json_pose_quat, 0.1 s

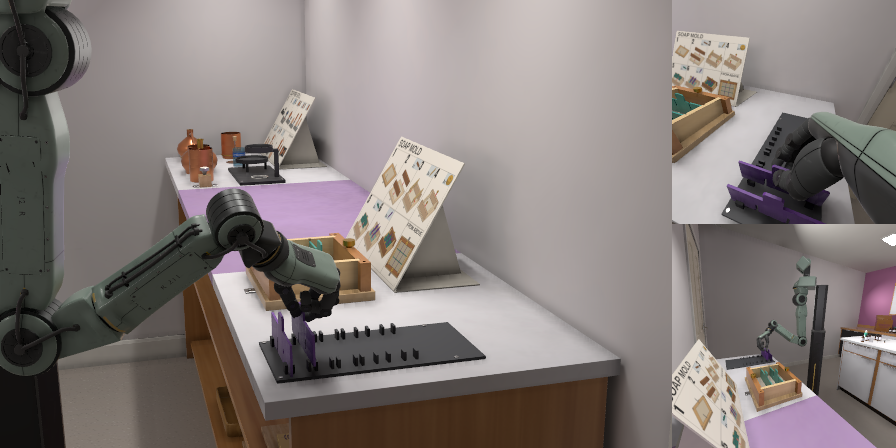R 298 309 92, -33 37 -87, 73 68 1, 0, tips 20 45 148, 31 63 150, 7 64 149, -13 48 75. Base. Camera 984 -833 559, -46 85 -24, 88 48 -1
{"arm": {"position": [0.298, 0.309, 0.092], "rotation": [0.234, -0.385, -0.887, -0.105], "gripper": 0.000, "thumb": [0.020, 0.045, 0.148], "index": [0.031, 0.063, 0.150], "middle": [0.007, 0.064, 0.149], "ring": [-0.013, 0.048, 0.075]}, "base": [0.000, 0.000, 0.000]}

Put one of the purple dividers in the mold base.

{"arm": {"position": [0.288, 0.325, 0.121], "rotation": [0.236, -0.365, -0.895, -0.100], "thumb": [0.022, 0.063, 0.141], "index": [0.029, 0.053, 0.146], "middle": [0.007, 0.056, 0.145], "ring": [-0.013, 0.049, 0.072]}, "base": [0.000, 0.000, -0.001]}
